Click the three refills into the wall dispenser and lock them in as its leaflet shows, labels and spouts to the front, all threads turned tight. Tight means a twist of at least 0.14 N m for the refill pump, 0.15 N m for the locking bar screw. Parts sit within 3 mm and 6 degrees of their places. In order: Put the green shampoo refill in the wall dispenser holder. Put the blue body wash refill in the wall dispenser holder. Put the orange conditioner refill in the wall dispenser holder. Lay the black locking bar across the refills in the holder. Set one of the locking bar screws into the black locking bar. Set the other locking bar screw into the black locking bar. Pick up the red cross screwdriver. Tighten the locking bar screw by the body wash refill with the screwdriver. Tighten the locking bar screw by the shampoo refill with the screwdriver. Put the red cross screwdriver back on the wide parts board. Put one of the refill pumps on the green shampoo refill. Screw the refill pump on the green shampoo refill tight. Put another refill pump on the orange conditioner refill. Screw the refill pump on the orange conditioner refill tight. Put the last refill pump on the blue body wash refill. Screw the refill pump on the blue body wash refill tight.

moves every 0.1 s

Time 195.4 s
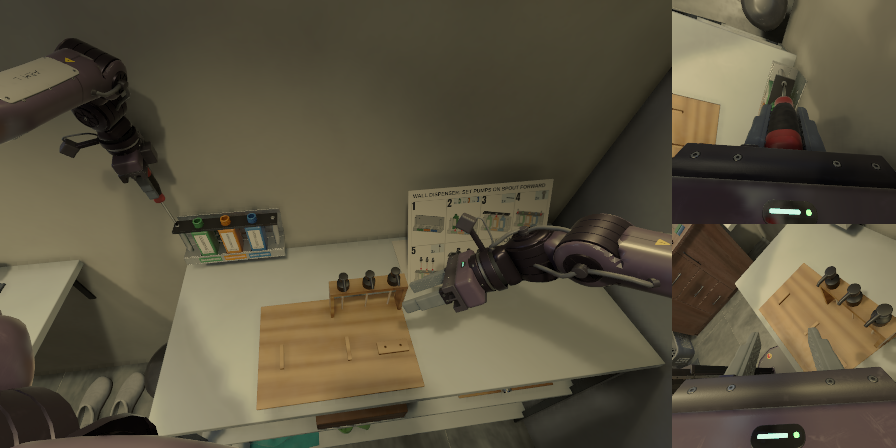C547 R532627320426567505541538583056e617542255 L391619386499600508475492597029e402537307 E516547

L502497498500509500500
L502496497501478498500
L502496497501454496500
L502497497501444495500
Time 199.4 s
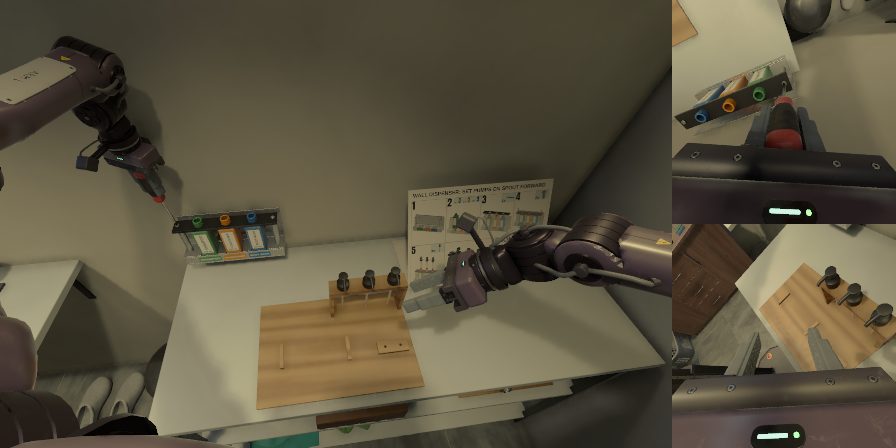C547 R532626320426567505541538583056e617542255 L391619386499600508410496544029e401540308 E516547

L501502498500559505500
L500502499499559504500
L500501499499556504500
L501499499500535502500
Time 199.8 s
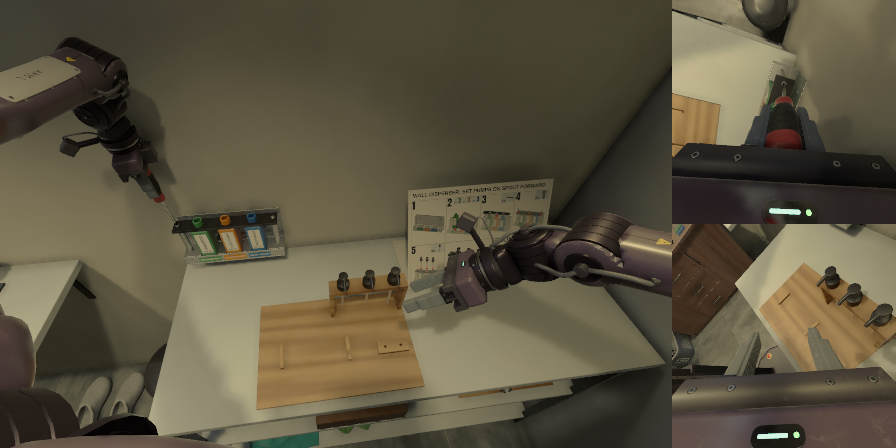C547 R532626320426567505541538583056e617542255 L391619386499600508475492597029e402537308 E516547

L501497498500509500500
L502497498500478498500
L502497497501454496500
L502497496502445496500
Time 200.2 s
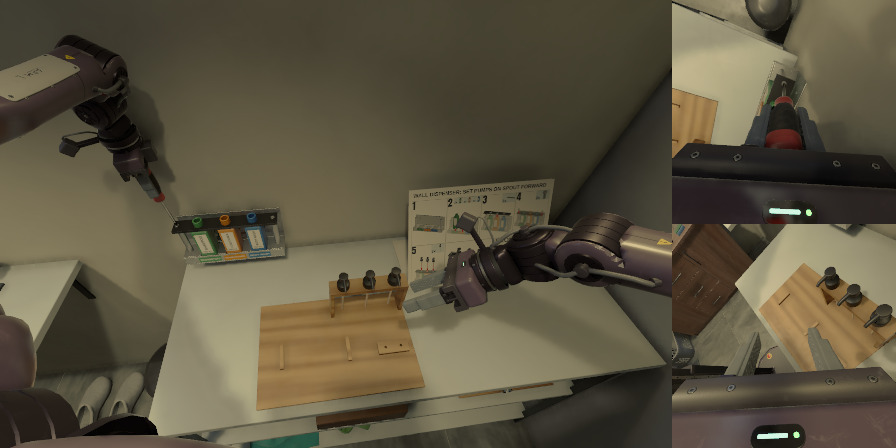C548 R532626319426567505541539583056e617541254 L391619386499600507451493587029e402538307 E516547

L502497497502443495500e502504503
L502497497501442495500
L503497498501442495500
L503499498501442496500
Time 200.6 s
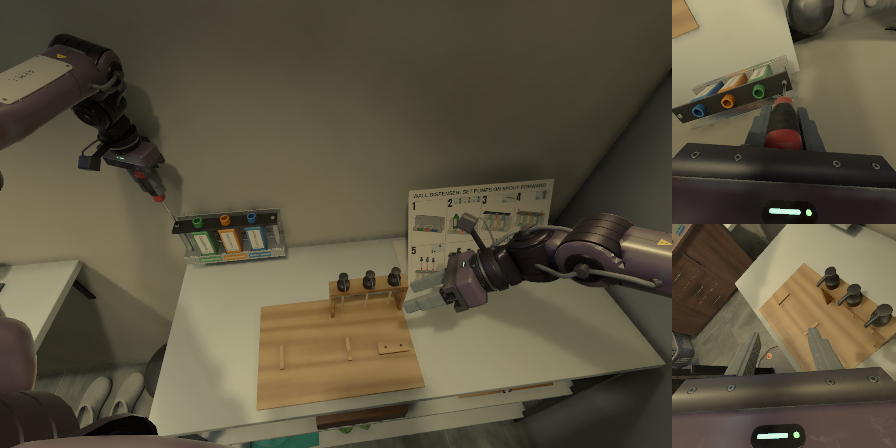C548 R532626319426567505541538583056e617542254 L392618386499600508402498517029e401541307 E516547

L502500497500446496500e506505505
L501501497500467497500
L501503497500493499500
L501503497500523502500
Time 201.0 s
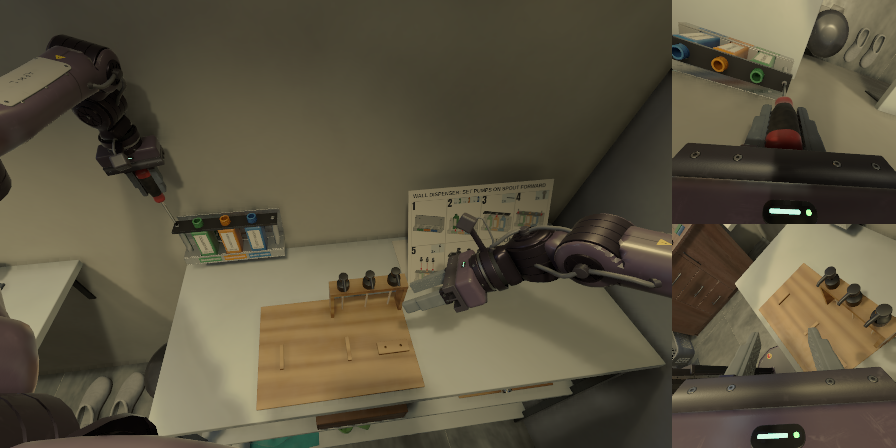C548 R532626320426567505541538583056e617542254 L392619386499600508405501468029e401542307 E516547

L500503497500547503500
L500503498499557504500
L500503499499559505500e507493504
L500503499499559505500
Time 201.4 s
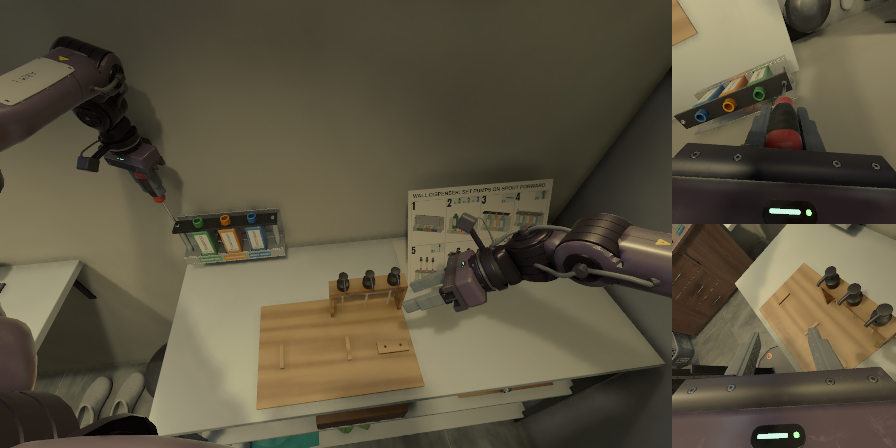C547 R532627320426567505541538583056e617542255 L391619386499600508410495544029e401540308 E516547

L500503499499559504500
L501503499499560504500
L501501499500556504500
L501500498500535502500
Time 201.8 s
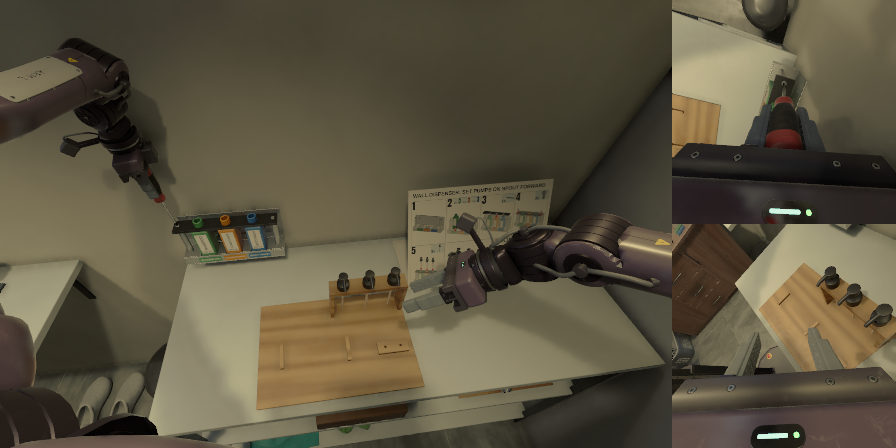C547 R532627320426567505541539583056e617542255 L391619386499600508475492597029e402537307 E516547

L501497498500509500500
L502497497501478498500
L502497497501454496500
L502498497501444495500
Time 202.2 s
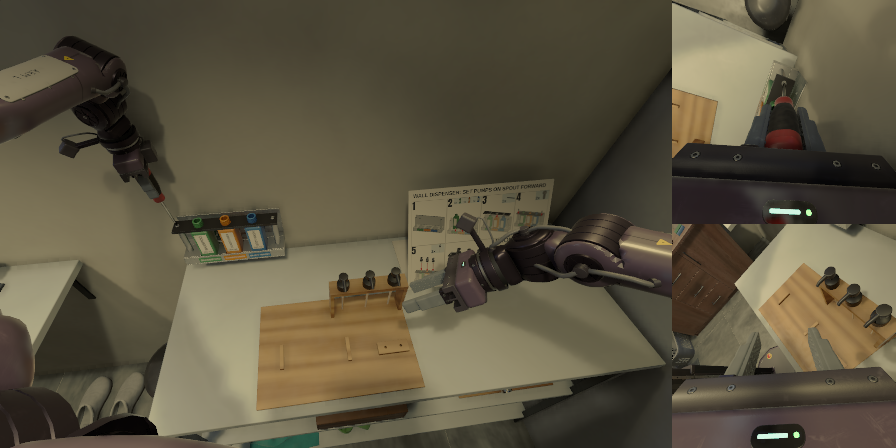C548 R532626320426567505541539583056e617542254 L391619386499600508451493587029e401538307 E516547

L502498497501443495500
L502499497501443496500e504505504
L502499497501442496500
L502498498501442495500
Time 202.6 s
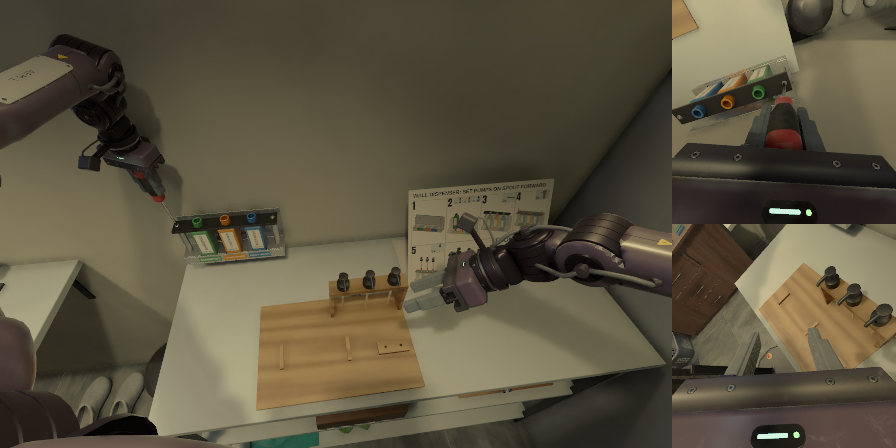C548 R532626319426567505541539583056e617542254 L392618386499600508402497517029e401540307 E516547

L501499498501446495500
L502502497500467497500e506503505
L502503497500493500500
L501502497500523502500
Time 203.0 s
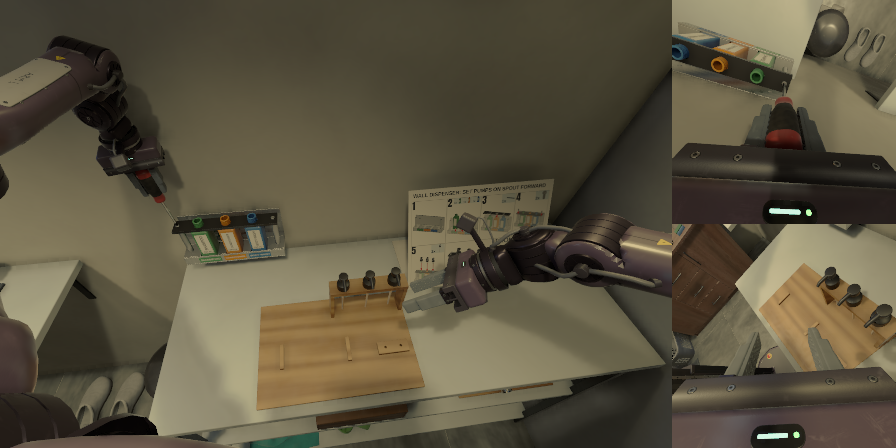C548 R532626320426567505541538583056e617542254 L392619386499600508405501468029e401542307 E516547

L500502498500547503500
L500502498499557504500
L501502499499559505500e507494504
L501502499499559505500
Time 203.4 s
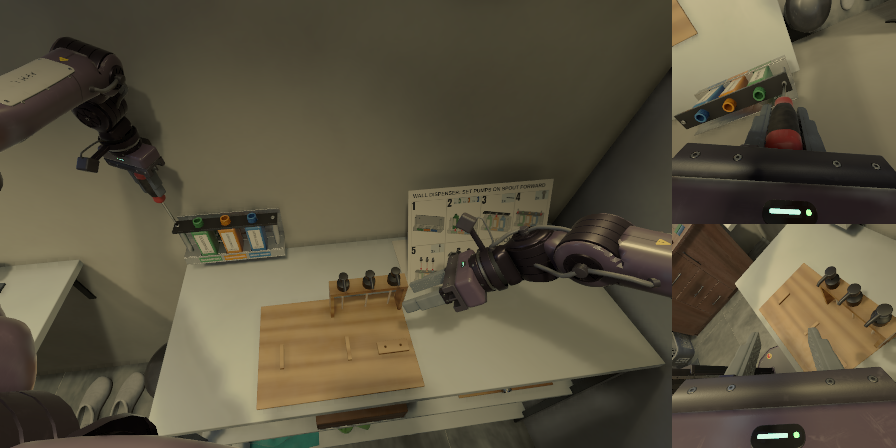C547 R532627320426567505541538583056e617542255 L391619386499600508410496544029e401540307 E516547

L501502499500559504500
L501502499500560504500
L501502499500555504500
L501499499500535502500
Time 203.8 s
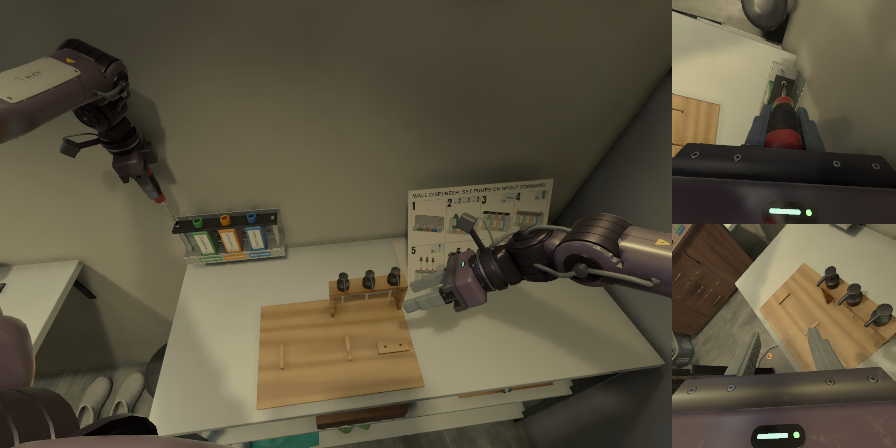C547 R532627320426567505541538583056e617542255 L391619386499600508475492596029e402537307 E516547

L501497498500509500500
L502497498500478498500
L502497497501454496500
L502498497502445496500
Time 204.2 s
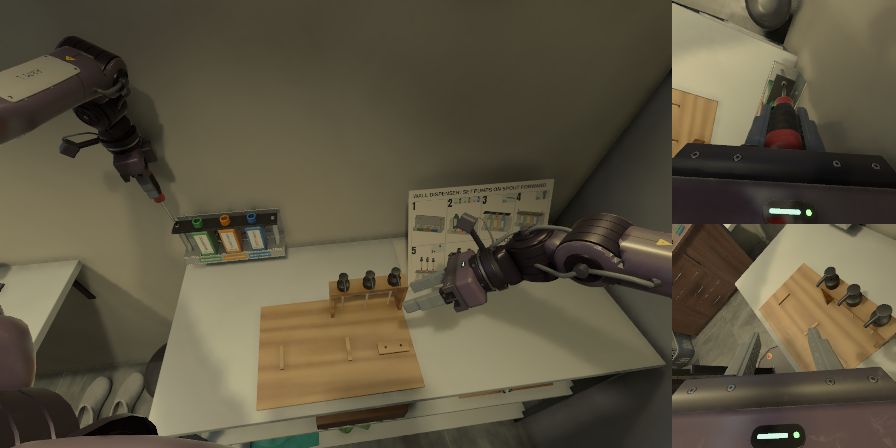C548 R532626319426567505541539583056e617542254 L391619386499600507451493587029e402538307 E516547

L502498497502443495500e503505504
L502498497501442495500
L502498498501442495500
L502498498501442495500
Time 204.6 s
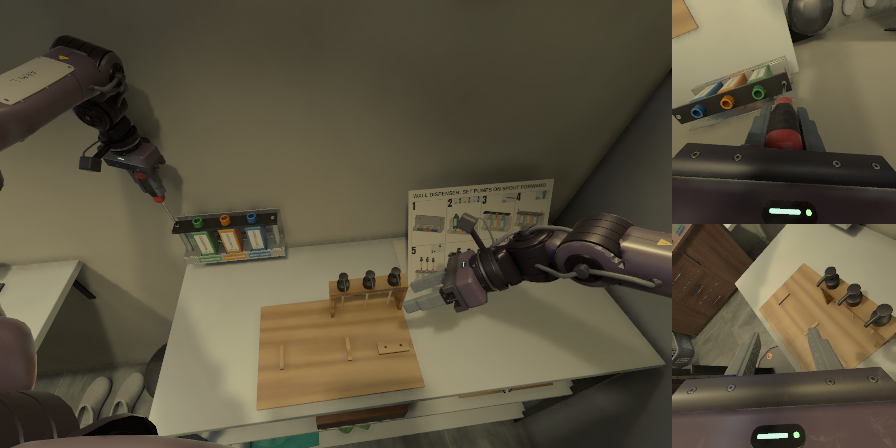C548 R532626319426567505541538583056e617542254 L392619386499600507401498517029e401541307 E516547

L502498498501447496500
L502500497501467497500
L502503497
hold
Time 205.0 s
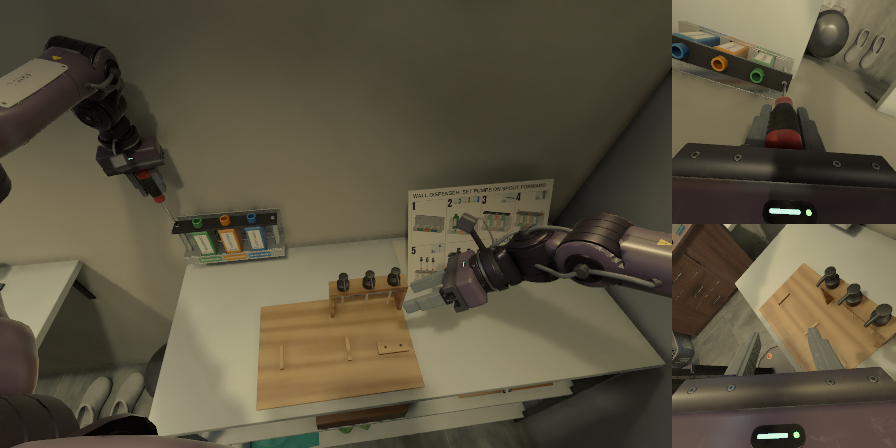C547 R532626320426567505541538583056e617542254 L392619386499600508406502466029e400543307 E516547

L501503498500500500500
hold
hold
L501503498500525502500e504498503
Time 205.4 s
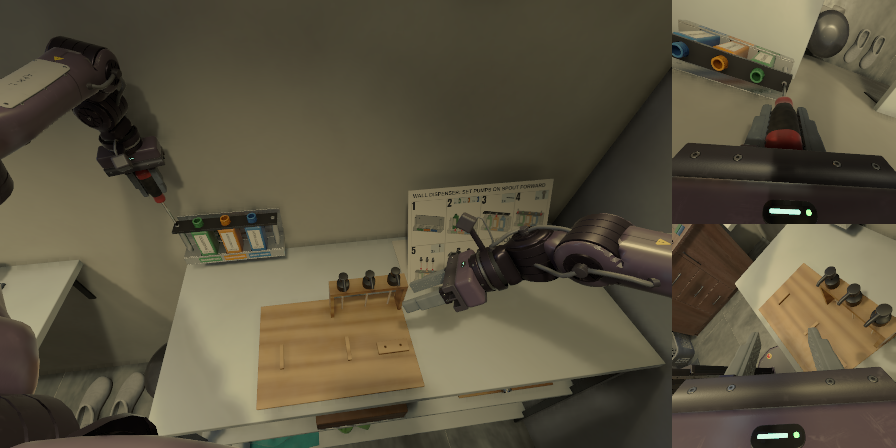C547 R532627320426567505541538583056e616542255 L391619386499600508406502465029e401543308 E516547

L500503498500550504500
L500503498499558504500
L500503498499559504500e507494504
L501503499499560505500
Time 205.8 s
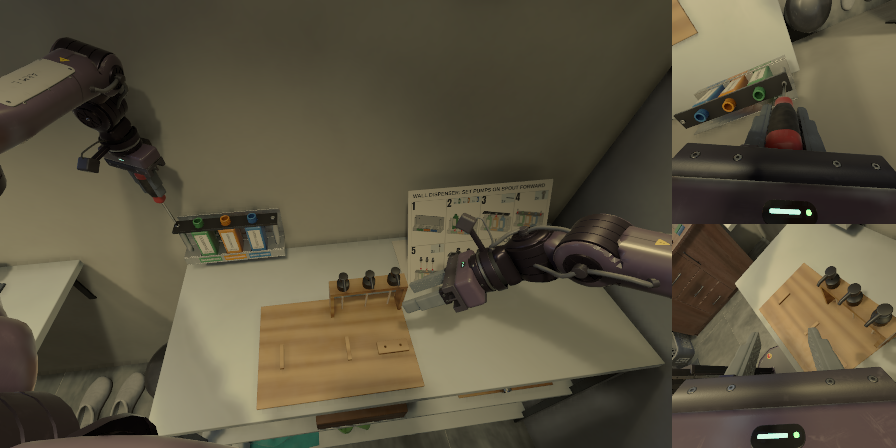C547 R532627320426567505541538583056e617542255 L391619386499600508410496543029e401540308 E516547

L501503499500560505500
L501503499500559504500
L500503499500555504500
L501503499500535502500
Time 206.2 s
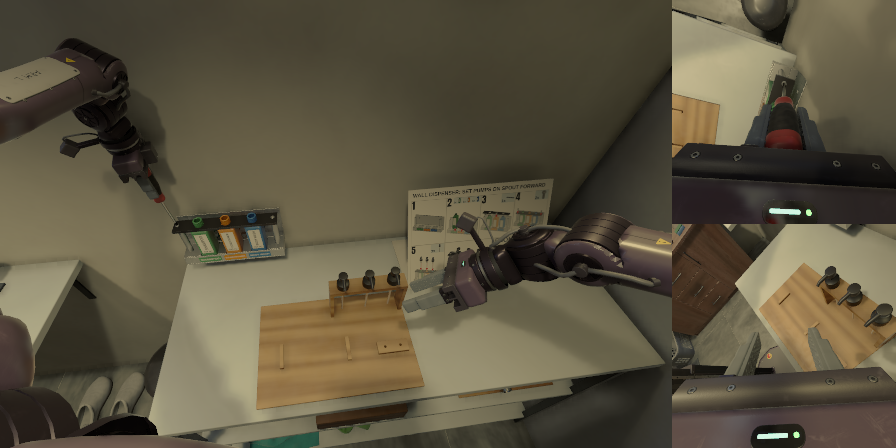C547 R532626320426567505541538583056e617542255 L391619386499600508475492596029e401537307 E516547

L501503499500513500500
hold
hold
L502500498
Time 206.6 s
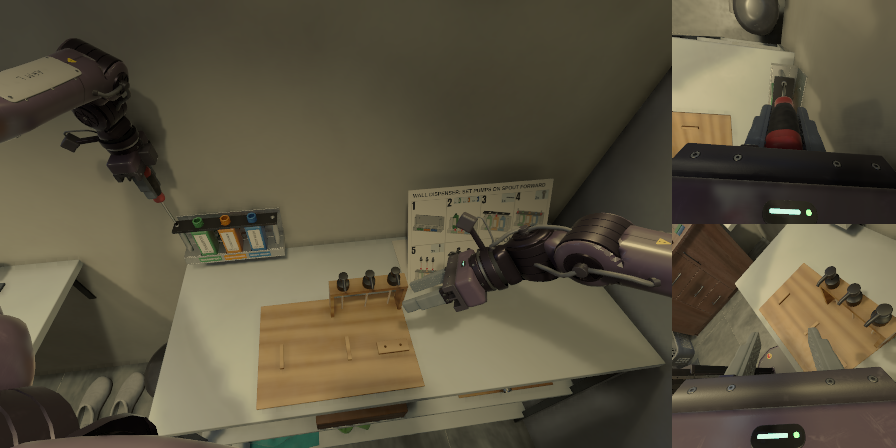C547 R532626320426567505541538583056e617542255 L391619387499600508485492599029e402537308 E516547

L502497498500497499500
L502497498500477497500
L502497497501455496500
L503497497502445496500
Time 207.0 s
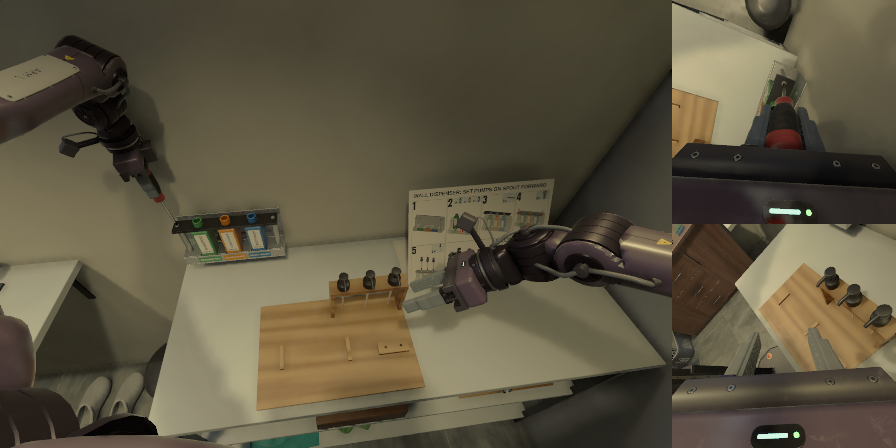C548 R532626319426567505541539583056e617542254 L391619386499600507451493587029e402538307 E516547

L502498497502442495500
L502498497501442495500
L502498498501442495500
L502498498501442495500e505503504
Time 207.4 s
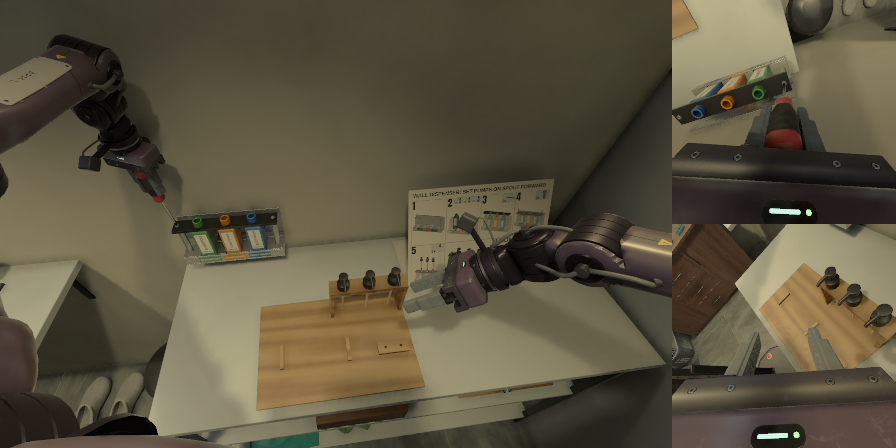C548 R532626319426567505541538583056e617542254 L392619386499600507402497517029e401542307 E516547

L502498497501446495500
L502500497501467497500
L502502497501489499500
L502503497
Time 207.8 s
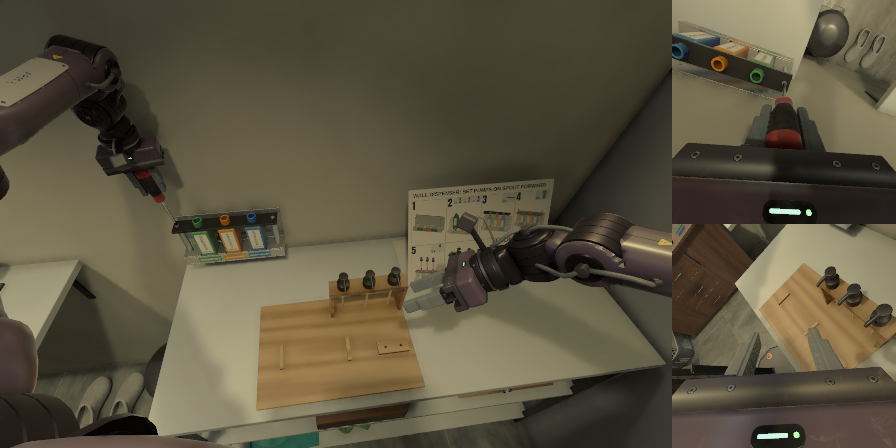C548 R532626320426567505541538583056e617542254 L392619386499600508406502466029e400542307 E516547

L501503498
hold
hold
L501503498499525502500e506497504
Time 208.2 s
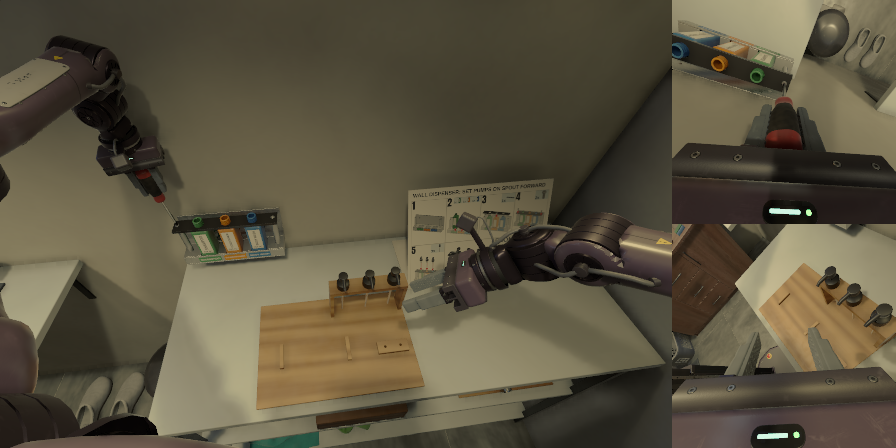C547 R532626320426567505541538583056e617542255 L392619386499600508406502466029e400542307 E516547

L500503498499549504500
L500502498500558504500
L500502498500559504500
L500502499499559504500e508492504
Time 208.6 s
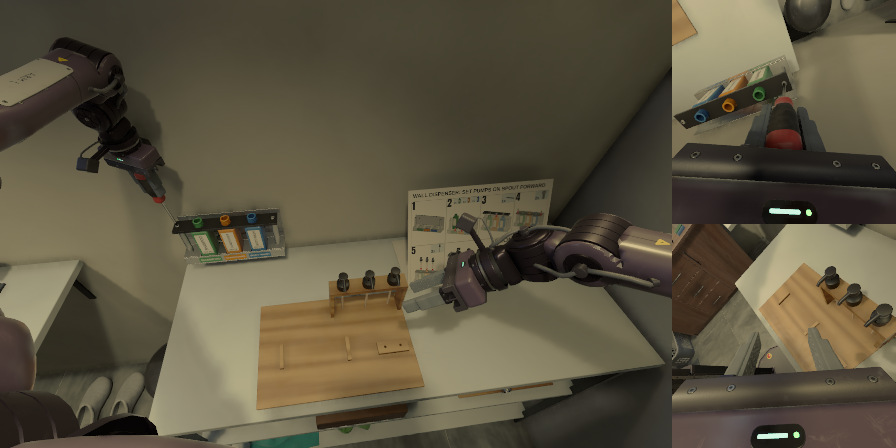C547 R532627320426567505541538583056e617542255 L391619386499600508410496543029e401540307 E516547

L501502499499560505500
L501502499500560505500
L501502499500555504500e504500503
L501502499500535502500
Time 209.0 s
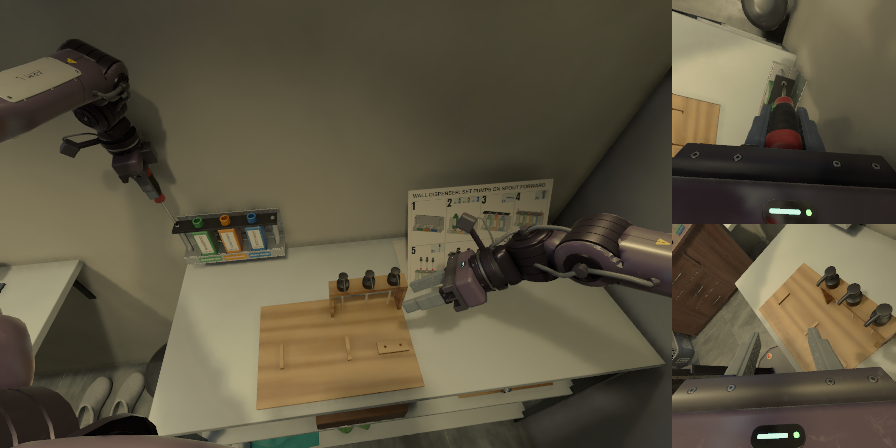C547 R532626320426567505541538583056e616542255 L391619386499600508475492597029e402537307 E516547

hold
hold
hold
L502499498
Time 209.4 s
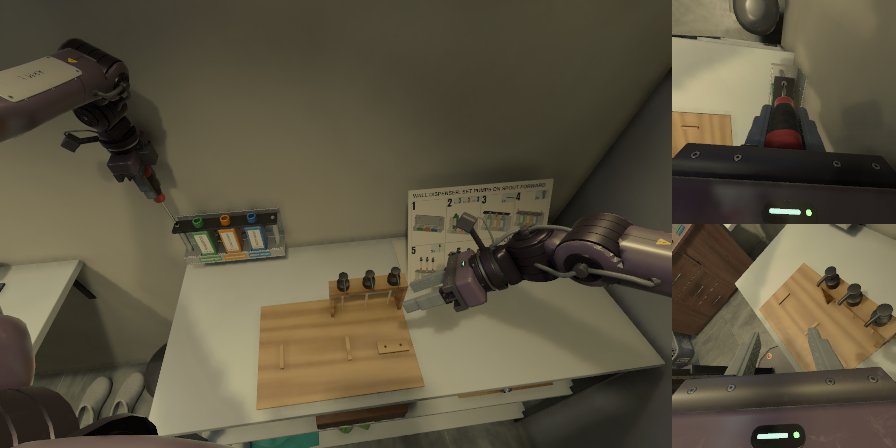C547 R532626320426567505541538583056e617542255 L391619386499600508485492599029e402537307 E516547

L502497498500498499500
L502496498501477498500
L502497497501454496500
L502497497502445495500
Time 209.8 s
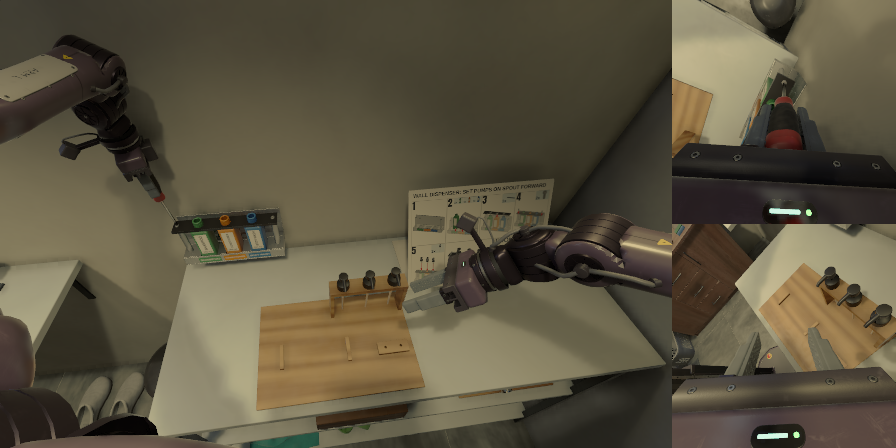C548 R532626319426567505541539583056e617542254 L391618386499600508442493581029e402538307 E516547

L501498497501443495500
L501499497500442495500
L502500497500442496500
L502499497500442496500e504504503
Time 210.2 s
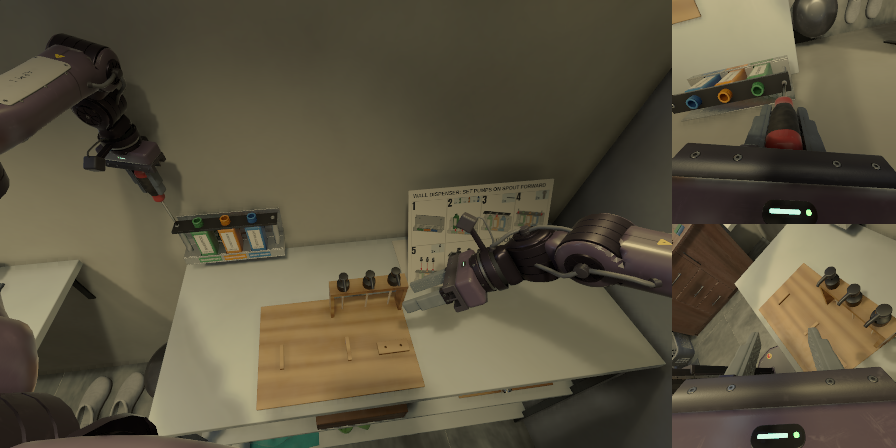C548 R532626320426567505541538583056e617542254 L392619386499600508400498506029e401542307 E516547

L502499497501446496500e505499504
L502501497501467497500
L502502497501489499500
L501502497
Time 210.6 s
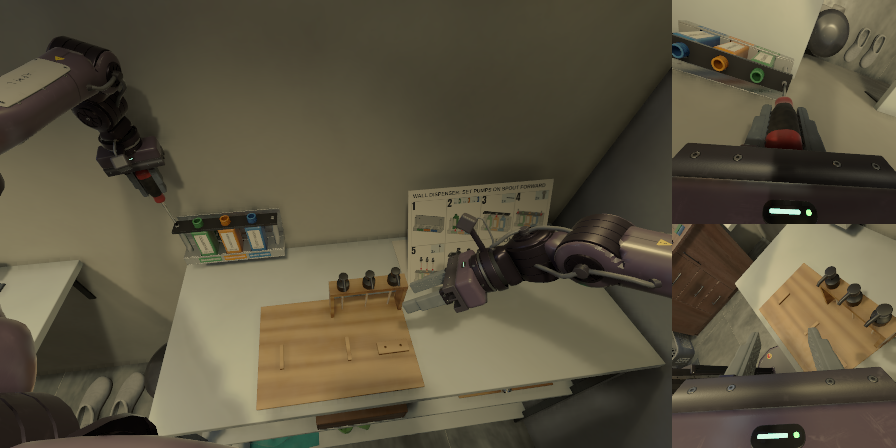C547 R532626320426567505541538583056e617542255 L392619386499600508406502466029e400542307 E516547

L501502498
hold
hold
L501502498499525502500
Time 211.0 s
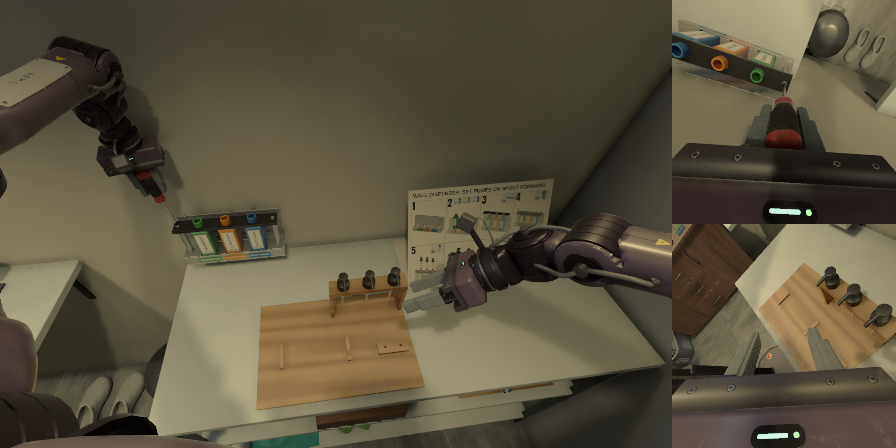C547 R532627320426567505541538583056e617542255 L392619386499600508404501471029e400542307 E516547

L500503498499550504500
L500502498499558504500
L500502498500559504500e504494502
L500502498500559505500
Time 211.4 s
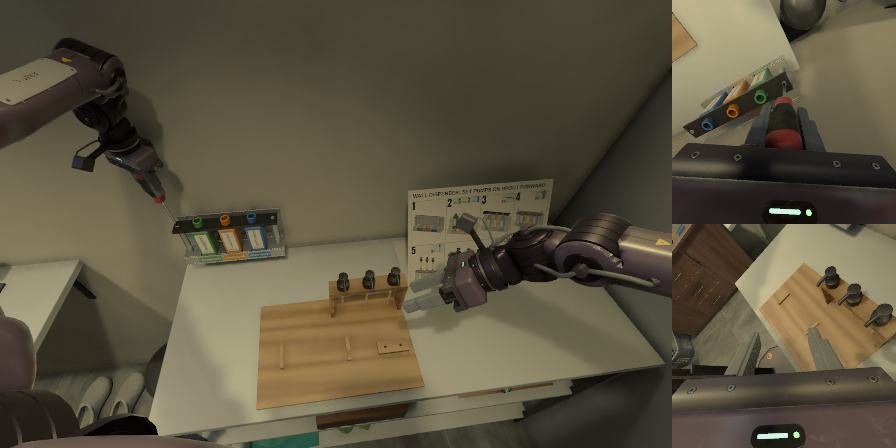C547 R532627320426567505541538583056e617542255 L391619386499600508416495554029e401539307 E516547

L501502498500556504500
L501502499499542503500
L501502499499528502500
L501502499500522502500
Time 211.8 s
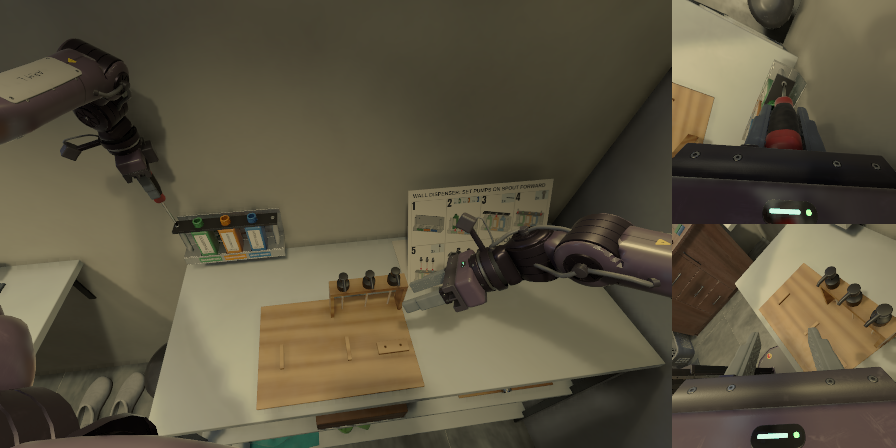C547 R532627320426567505541538583056e617542255 L391619386499600508458492591029e402537308 E516547

L501502498500521501500
L501502498500520501500
L501502498500519501500
L501502498500512500500
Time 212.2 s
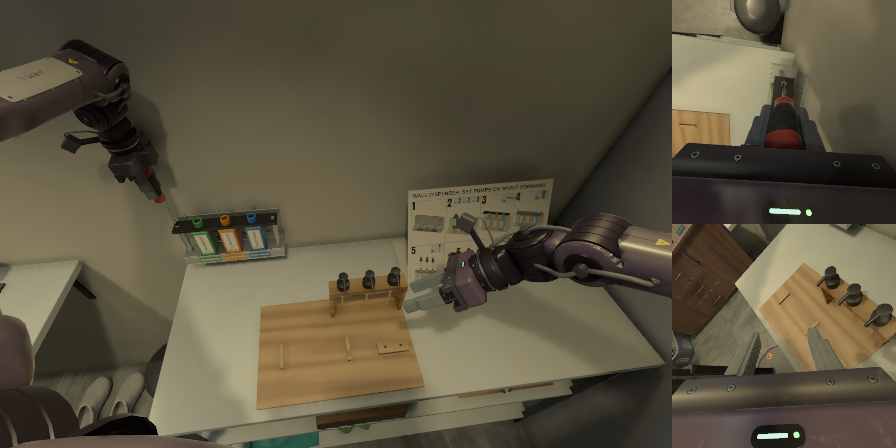C547 R532627320426567505541538583056e617542255 L391619386499600508484492598029e402537307 E516547

hold
hold
L502499498500501500500
L502497498500497499500
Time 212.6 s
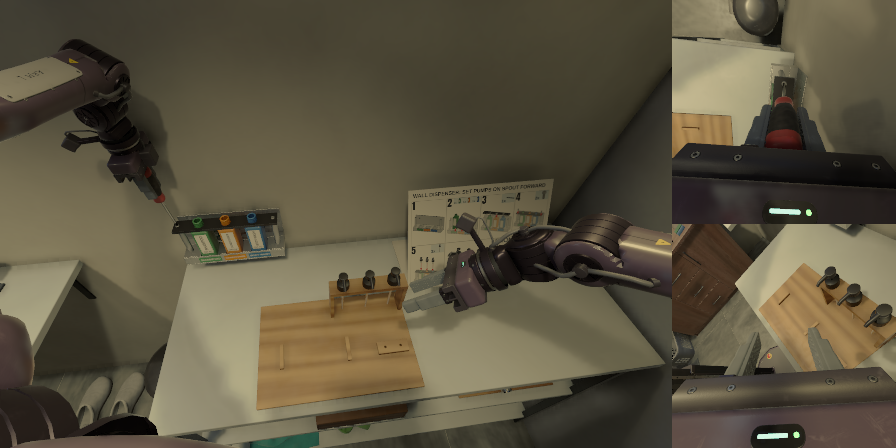C548 R532627320426567505541539583056e617542254 L391619386499600508485492599029e402536307 E516547

L501496498500476497500
L502496497501454496500
L502497496501445496500
L502498496501442496500
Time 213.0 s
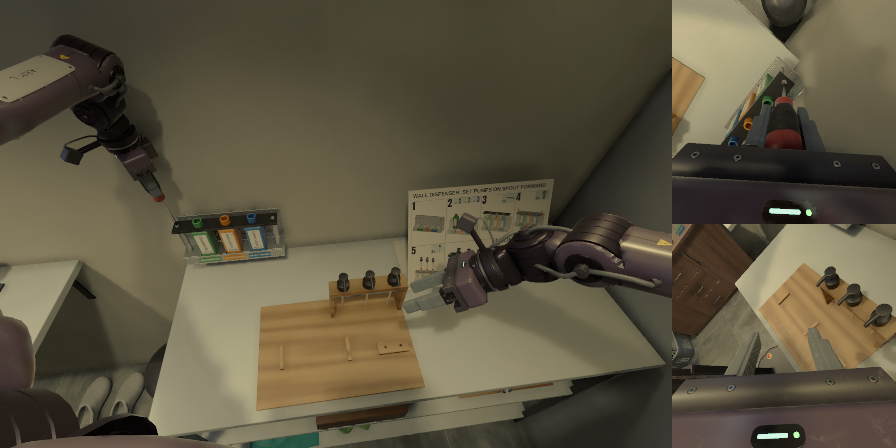C548 R532626319426567505541539583056e617542254 L391618386499600508426494567029e401539307 E516547

L502499497501442496500
L502500497501442495500
L502499498500442495500
L502499498500447496500e508501506
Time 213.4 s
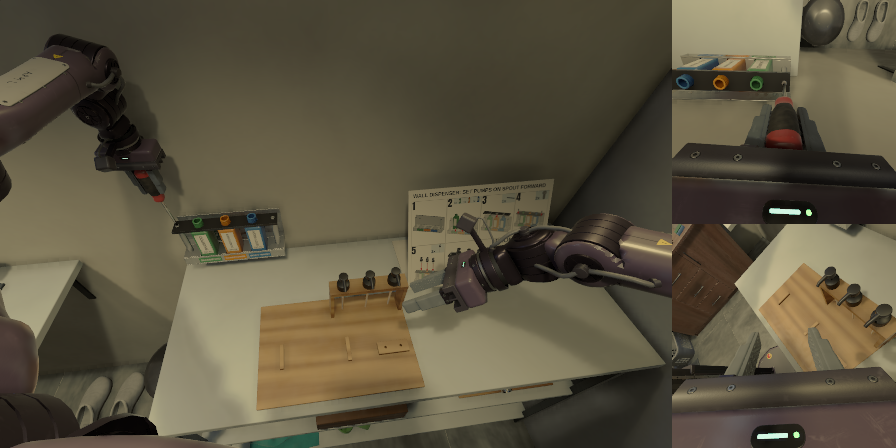C548 R532626320426567505541538583056e617542254 L392619386499600507401500485029e401542307 E516547

L502501497500467498500
L501502497501489499500
L501502497
hold
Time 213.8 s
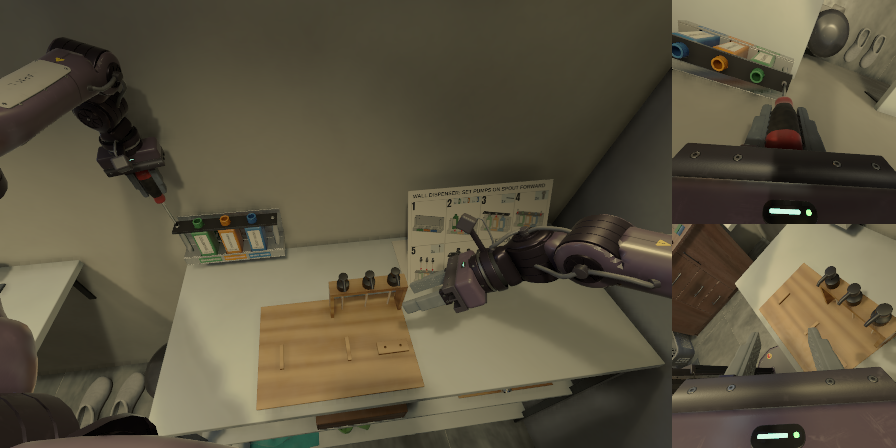C547 R532627320426567505541538583056e617542255 L391619386499600508406502466029e400542307 E516547

hold
hold
L501502498499525502500
L501503498499549504500e506495503
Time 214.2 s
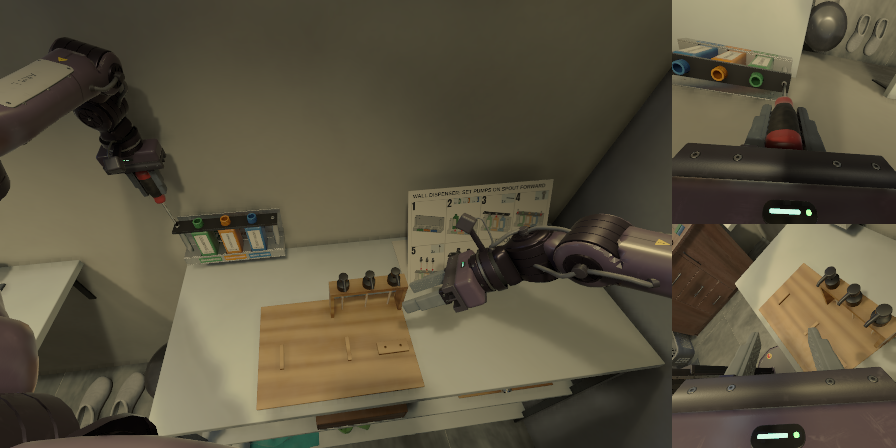C547 R532627320426567505541538583056e617542255 L391620386499600508400500490029e401542308 E516547

L500503497500558504500
L500503498499559504500
L500503499499559504500
L501503499499559505500
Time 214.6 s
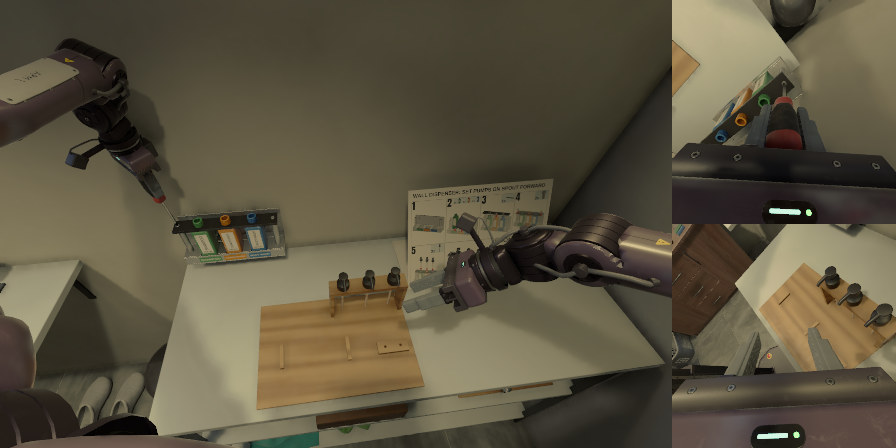C547 R532627320426567506541538583056e617542255 L391619386499600508429494570029e401539308 E516547

L501503499499560505500
L501503499499556504500
L501503498500536502500e502503502
L501503498
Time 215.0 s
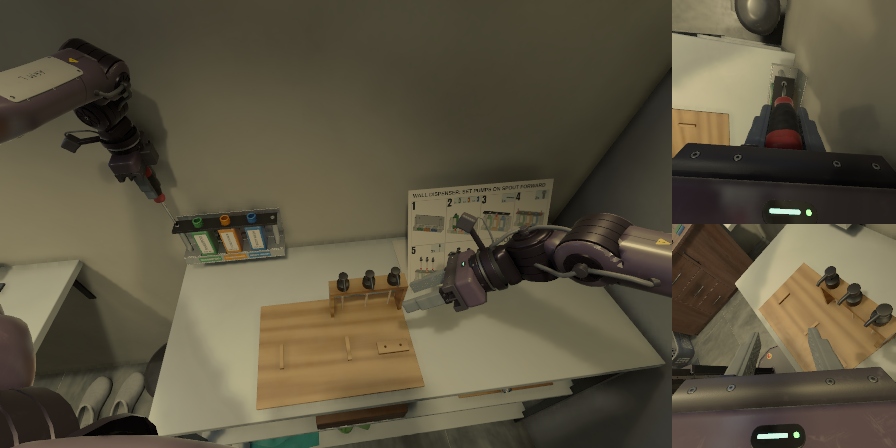C547 R532626320426567505541539583056e617542255 L391619386498600508483492598029e402537308 E516547

L500499498500492499500e505500504
L500499499500491499500
hold
hold
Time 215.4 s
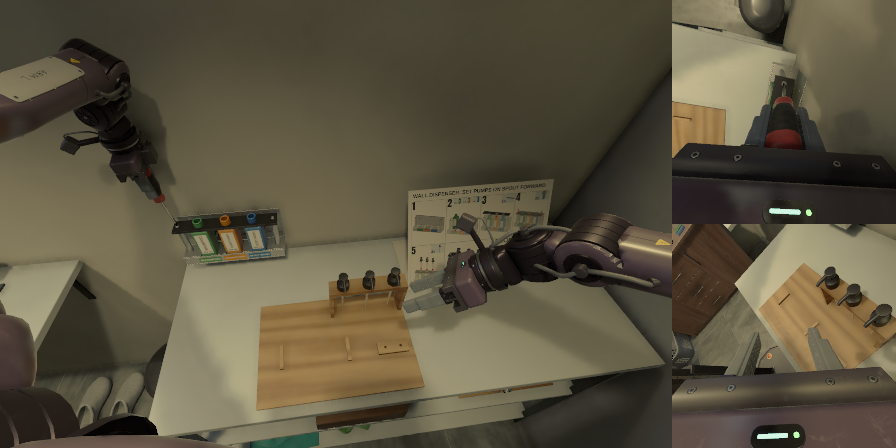C548 R532627320426567505541539583056e617542254 L391619386499600507475493597029e403537308 E516547

hold
L501499497501500500500
L502498497502500500500
L501496497
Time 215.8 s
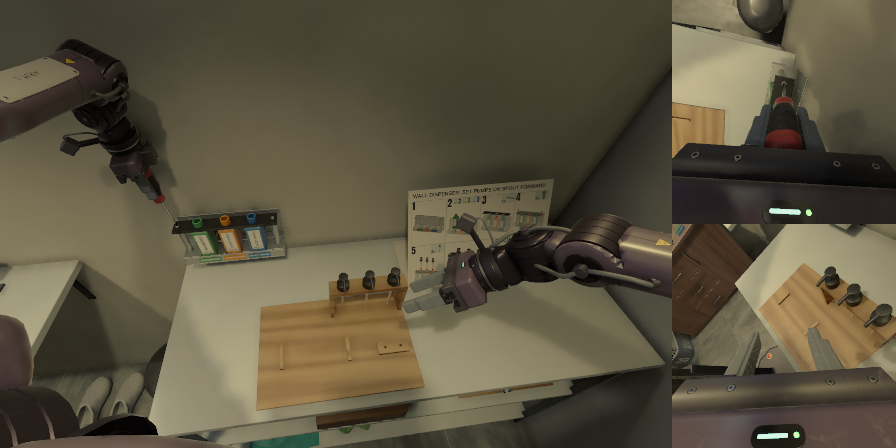C548 R532627320426567505541539583056e617542254 L391619386499600508475492596029e401537306 E516547

L501494498
L501495498
hold
hold
hold
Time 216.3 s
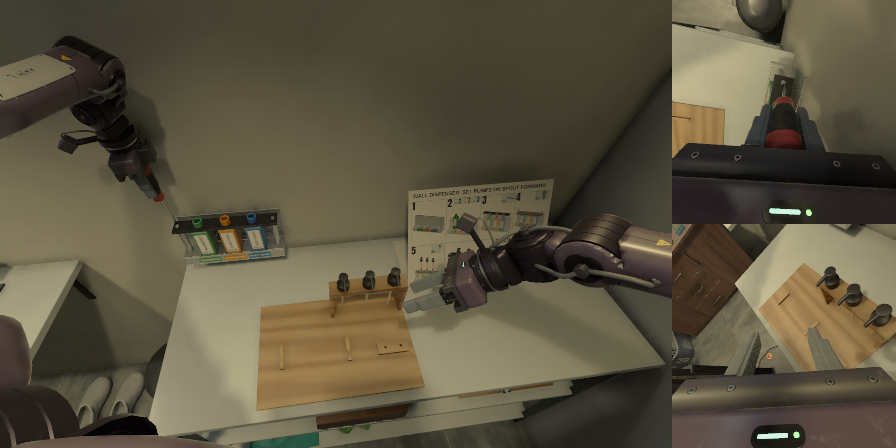C548 R532627320426567505541539583056e617542254 L391618386499600509475491596029e401536306 E516547

hold
L501498498
L503493497
L505484495
L517483489499498500500
